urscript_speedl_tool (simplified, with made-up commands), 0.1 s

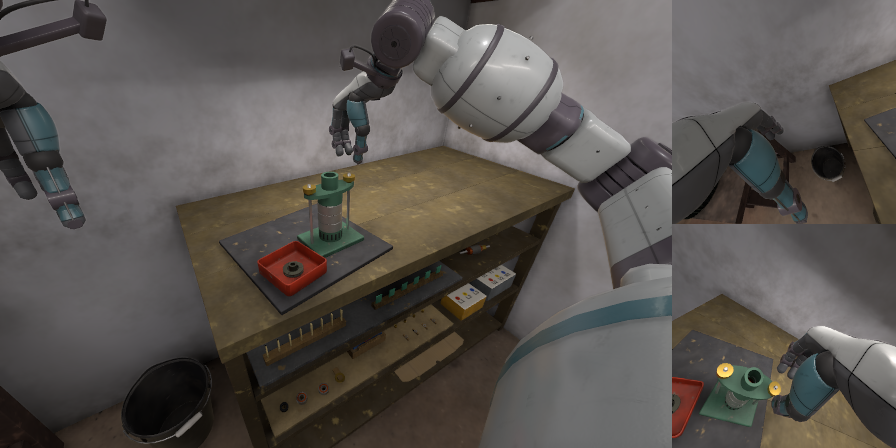R 33 204 636, 0 100 0, -45 0 89, 39, tips 21 28 153, 34 87 154, 9 88 154. L -361 166 330, 0 100 0, 79 0 -61, 119, tips 22 14 152, 30 -130 154, 6 -130 154. Camera 449, 0 53 85, 100 0 0

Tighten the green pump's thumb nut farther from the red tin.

right: speedl(in_tool([0.042, -0.068, -0.066, 0.04, 0.07, -0.47]), a=5)
right: rq_move(170)
right: set_thumb([0.000, 0.000, 0.000])
right: set_index([0.000, 0.000, 0.000])
right: set_middle([0.000, 0.000, 0.000])
left: speedl(in_tool([0.000, 0.000, 0.000, 0.00, 0.00, 0.00]), a=5)
left: rq_move(0)
left: set_thumb([0.000, 0.000, 0.000])
left: set_index([0.000, 0.000, 0.000])
left: set_middle([0.000, 0.000, 0.000])
